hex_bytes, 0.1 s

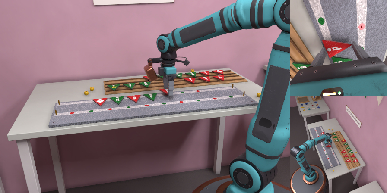R 97 452 1187, 0 100 0, 18 0 -98, 82. Camera 499, -1 38 93, 100 3 0

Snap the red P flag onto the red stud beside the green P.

801800836800800800585
